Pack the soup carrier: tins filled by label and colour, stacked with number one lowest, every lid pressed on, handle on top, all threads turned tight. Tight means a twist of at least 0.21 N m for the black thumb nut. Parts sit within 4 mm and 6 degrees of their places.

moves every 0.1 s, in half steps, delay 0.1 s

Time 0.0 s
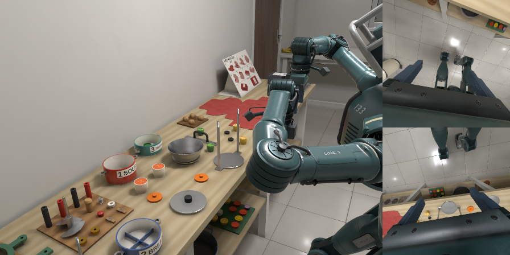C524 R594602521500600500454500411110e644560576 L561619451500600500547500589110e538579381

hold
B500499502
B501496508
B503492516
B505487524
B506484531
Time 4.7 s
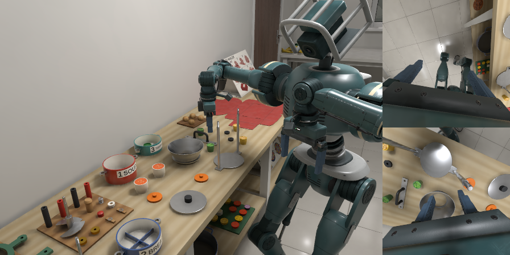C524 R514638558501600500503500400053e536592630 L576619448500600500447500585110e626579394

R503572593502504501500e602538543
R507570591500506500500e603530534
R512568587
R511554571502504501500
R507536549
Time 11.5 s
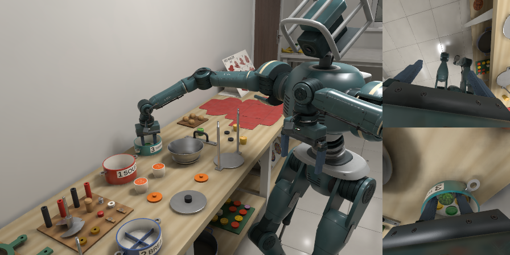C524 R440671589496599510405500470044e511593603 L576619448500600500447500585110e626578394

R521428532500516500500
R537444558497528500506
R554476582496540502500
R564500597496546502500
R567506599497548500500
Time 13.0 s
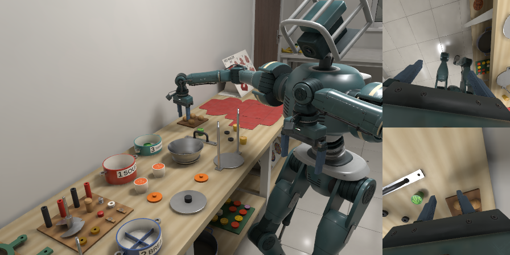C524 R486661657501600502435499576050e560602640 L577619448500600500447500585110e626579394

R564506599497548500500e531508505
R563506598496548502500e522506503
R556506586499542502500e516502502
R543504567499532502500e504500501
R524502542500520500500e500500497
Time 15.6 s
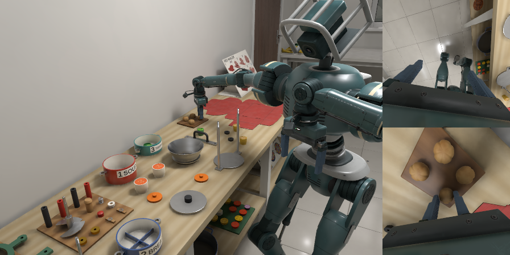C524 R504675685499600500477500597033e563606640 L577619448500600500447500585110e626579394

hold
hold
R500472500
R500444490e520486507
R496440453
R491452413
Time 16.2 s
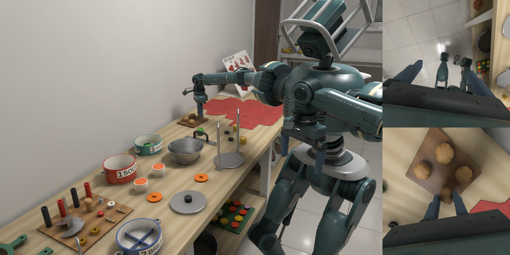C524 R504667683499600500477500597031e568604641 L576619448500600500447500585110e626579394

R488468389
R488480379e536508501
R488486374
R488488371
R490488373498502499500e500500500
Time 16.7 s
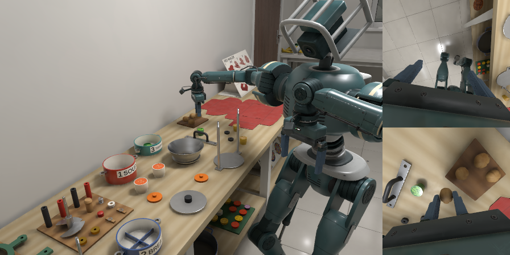C524 R501660656499600500477499597031e576604642 L577619448500600500447500585110e626579394

R488488374e484504498
R487486373e472502498
R488486371e465498497
R488488374e456496496
R487488373
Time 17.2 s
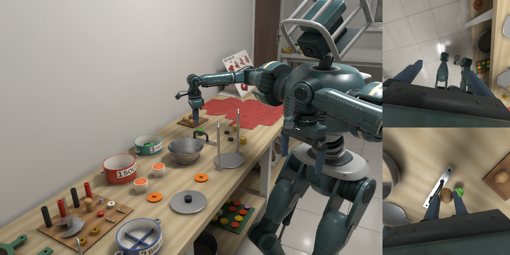C524 R498656619500600501478499598031e569604641 L576619448500600500447500585110e626579394

R487486376
R487488376
R488490374497502500500
R487494376
R487496376
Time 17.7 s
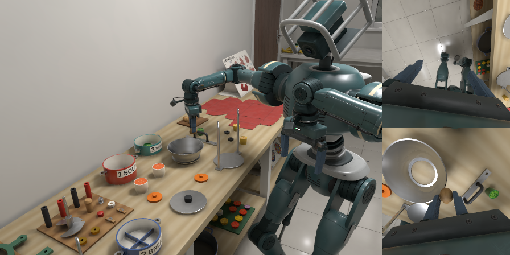C524 R494653586500600500479500598031e547597636 L576619448500600500447500585110e626579394

R486496378
R486498378
R486500378500502500500
R487504376e411462410
R487506376
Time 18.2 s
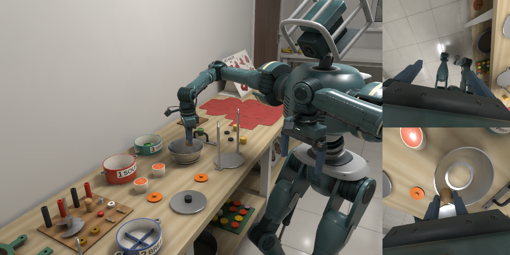C524 R491652552500600501479499598031e521588617 L577619448500600500447500585110e626579394

R485504379497502500500
R486506375
R484508376
R486508375
R484508376499502502500
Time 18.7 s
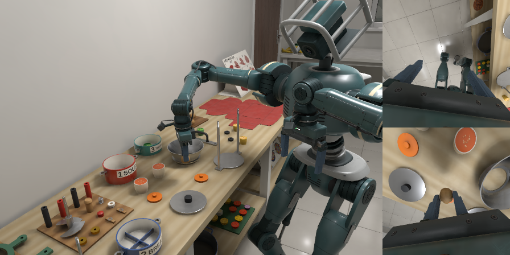C524 R487654522500600500480500598031e507584593 L576619448500600500447500585110e626579394

R484508376
R484506376e488502374
R484506376
R484506376
R484508381500502500500
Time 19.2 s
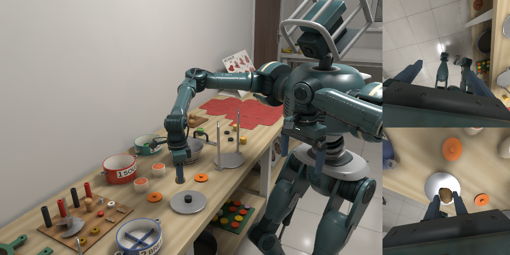C524 R483656485501600500481500598031e502586553 L577619448500600500447500585110e626579394

R486506405
R491504433
R491500467
hold
R497498500499500502500
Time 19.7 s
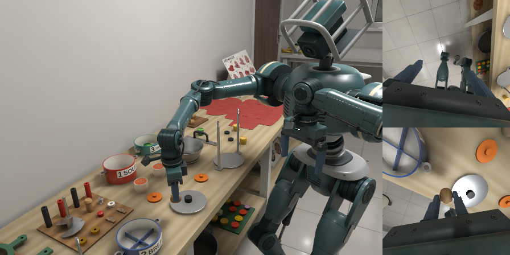C524 R481657466501600500482500598031e507590535 L577619448500600500447500585110e626579394

hold
B501501500
B508504501
B521510503
B536516505
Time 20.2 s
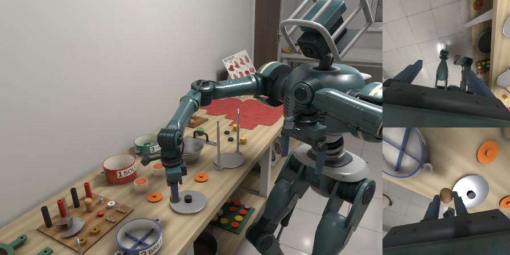C524 R480657465500600499482501598031e507589535 L576619448500600500447500585110e625579392

B546520506
B549521506
B546520505
B537517505
B524511503
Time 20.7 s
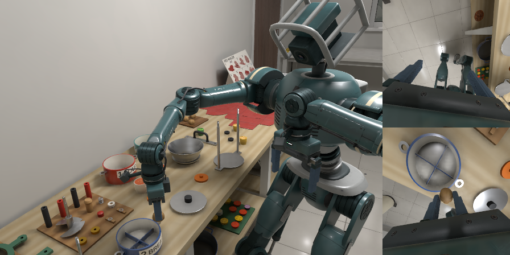C524 R467657441500600500480500598031e493589512 L564619425500600500445500584110e614579372

hold
hold
hold
R500500500
hold
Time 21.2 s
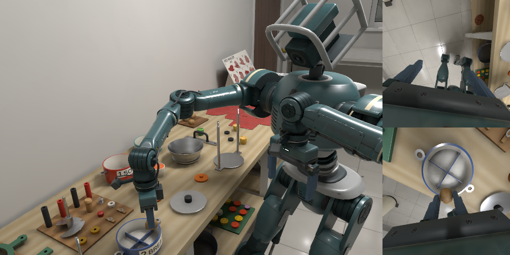C524 R465657435500600500480501598031e489589505 L561619420500600500445500583110e612579366

hold
hold
R492512511500502500500
R488520521500506500500
R490516517
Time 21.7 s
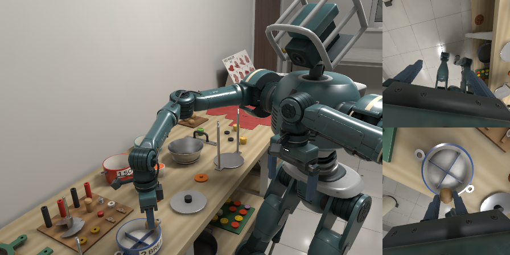C524 R463658437500600500481500598031e488590507 L561619420500600500445500583110e611579366

hold
hold
hold
R500524500
R500548500
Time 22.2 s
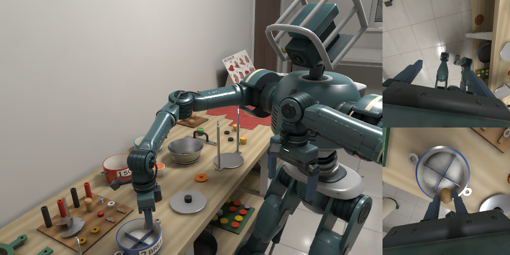C524 R463660438500600500482500598031e488591508 L561619420500600500445500583110e611579366

R500554500
R498544499
R500534500
R501528498499498502500
R500516500
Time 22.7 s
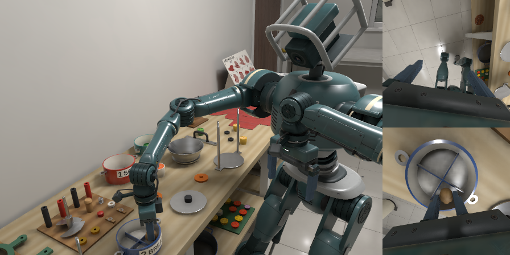C524 R462671438501600500482501598031e489597506 L561619420500600500445500583110e611579366

hold
hold
hold
R500500500500500500509
hold
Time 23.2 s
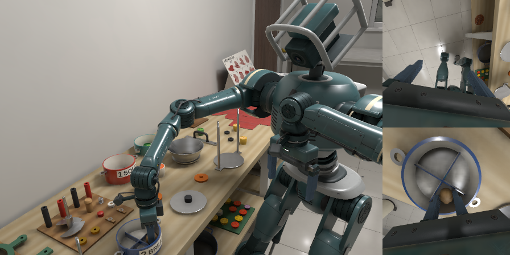C524 R462673438500600499482501598036e489598506 L561619420500600500445500583110e611579366

hold
hold
R500486500
R500462500
R508436503
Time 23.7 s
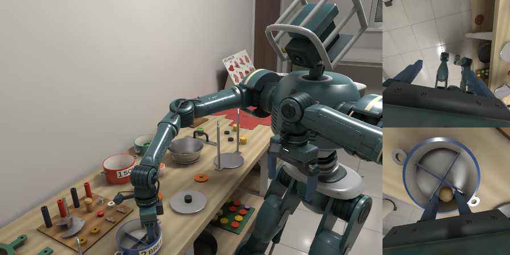C524 R462670438500600499482501598040e489596507 L561619420500600500445500583110e611579366

R522416511
R545418527500500500513
R573442542
R591462552501498498500
R598468555
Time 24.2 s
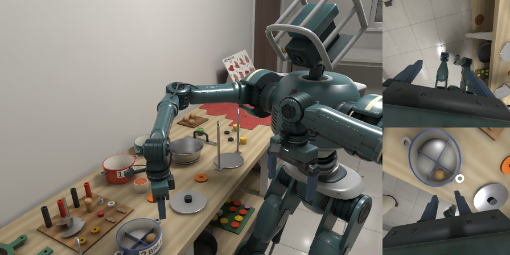C524 R477652446499600499481501598043e485584520 L561619420500600500445500583110e611579366

R598468555501498498500e496464551
R597470554e499464546
R586474548501498498500
R564480538
R538488522
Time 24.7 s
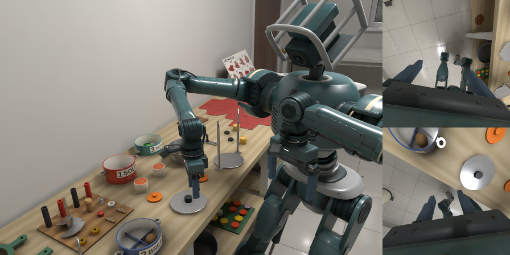C524 R500645459499600499479501598053e484576532 L561619420500600500445500583110e611579366

R517496510
hold
hold
hold
B498499500
B492496500
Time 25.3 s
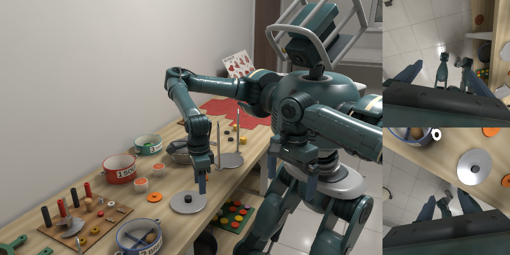C524 R502644461500600500479500598053e484575533 L561619420500600500445500583110e612579367

B484492500
B475489500
B468485500
B460481500
B454478500
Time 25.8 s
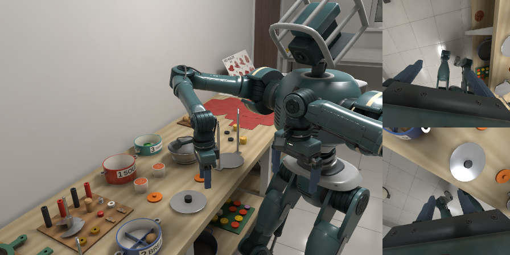C524 R508645470500600500479500598053e490575542 L566619429500600500445500583110e617579376

B449476500
B444474500
B441472499
B438471499
R500500500 B437470500
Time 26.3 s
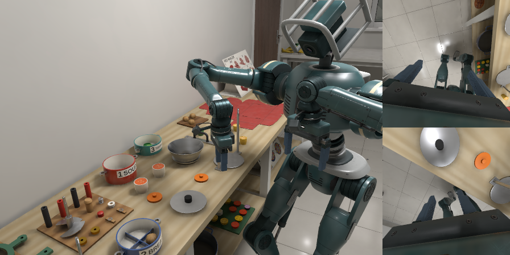C524 R525645500500600500479500598053e510575575 L584619459500600500445500583110e636579409

B437470500
B438471500
B440472500
B442473500
B447475500
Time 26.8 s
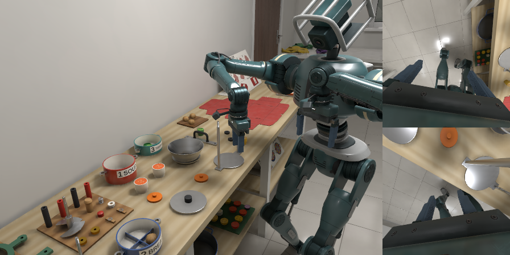C524 R543645529500600500479500598053e525576601 L601619488500600500445500583110e652579434

B453478500
B460481500
B467484499
B473488499
B481492500
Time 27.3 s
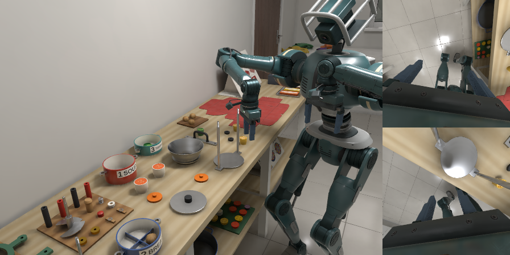C524 R556644552499600500479500598053e539575624 L615619511500600500445500583110e665579457

B490495501
hold
hold
hold
hold
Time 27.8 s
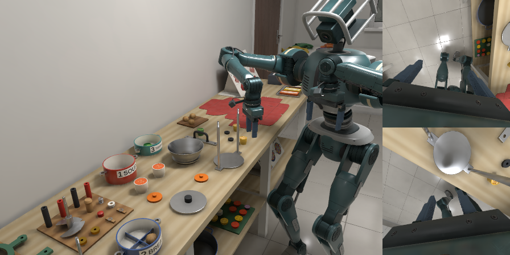C524 R559645557500600500479500598053e542575629 L618619516500600500445500583110e669579462

hold
hold
R505498528
R510498559500498500500
R511506589
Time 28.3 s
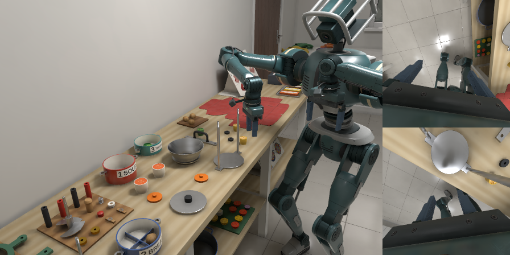C524 R560644563499600500479500598053e542575634 L618619516500600500445500583110e669579462

R509518609500498500500
R501534616
R494546616
R489556610
R486560600e542536603
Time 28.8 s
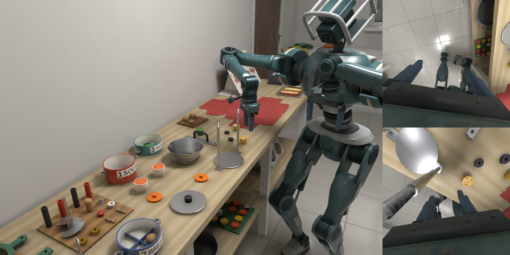C524 R560653590499600499478501598053e545581659 L618619516500600500445500583110e669579462

R486552578503500500500e537526575
R488540555
R493522527
R497506508
hold
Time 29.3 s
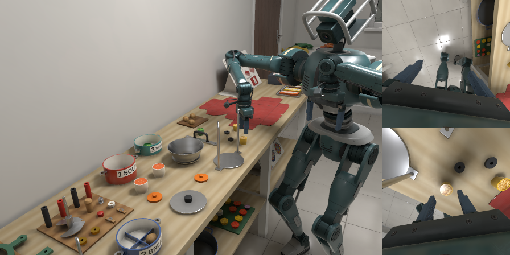C524 R557663605500600500478500598053e554588677 L618619516500600500445500583110e669579462

hold
R500500500
R500504500
R500520500
R499538502
R499542502
R500538500
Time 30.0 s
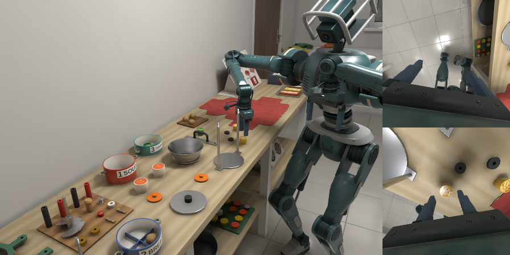C524 R557667605499600500478499598053e553589676 L618619516500600500445500583110e669579462

R500534500
R500528500
R500516500
hold
hold
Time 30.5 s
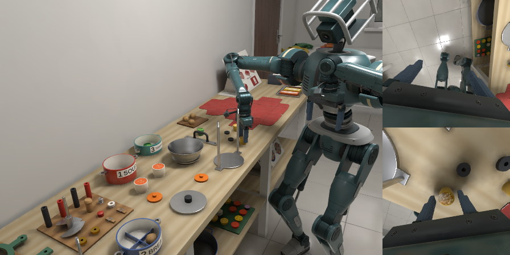C524 R557675605499600500478499598053e552592674 L618619516500600500445500583110e669579462

R502500501500500500480
hold
R500500500
hold
hold
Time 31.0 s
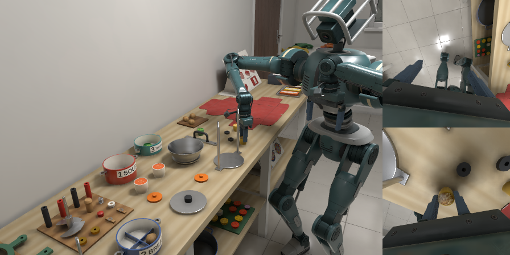C524 R557675605499600500478499598036e552592674 L618619516500600500445500583110e669579462

hold
R500472500
R495446504
R468438517
R437442534500498500500
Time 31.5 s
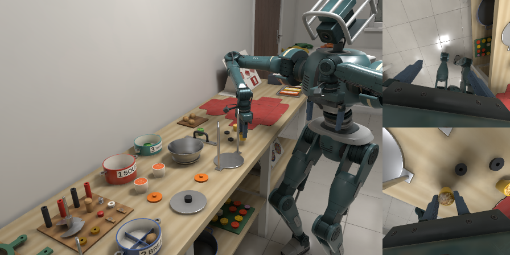C524 R556668606499600500478500598036e553590676 L618619516500600500445500583110e669579462

R411460547
R399480556500496500500
R392490559
R394492557
R392492559500496500500e503492502 Le500500500
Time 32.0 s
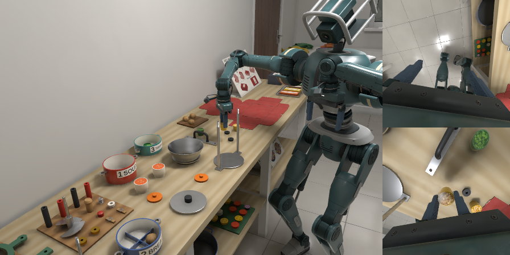C524 R528660621500600500476500597036e562591687 L618619516500600500445500583110e669579462

R392492559
R391490558500496503500
R395490558
R392490559502496501500
R392490559
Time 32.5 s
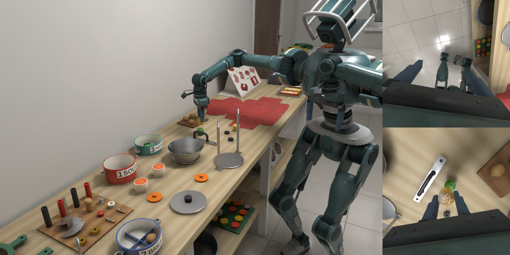C524 R502657635500600499473501596036e560589685 L618619516500600500445500583110e669579462

R394490557502496501500
R398490555
R417492544
R441496532502498501500
R470498515
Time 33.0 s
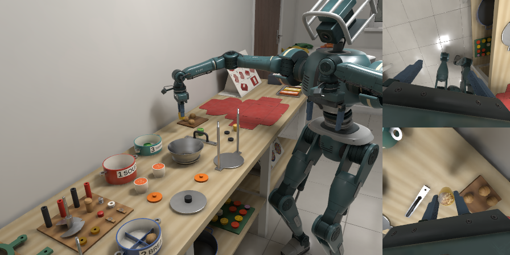C524 R476654650500600499471501596036e549589669 L618619516500600500445500583110e669579462

R489500505
hold
hold
hold
hold
B503502500
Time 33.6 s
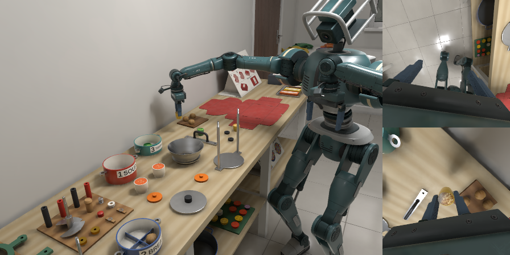C524 R475654650500600499470500595036e548589667 L618619516500600500445500583110e669579462

B512506500
B524512500
R498502496500500500500 B536517500
B546522500
B552526500
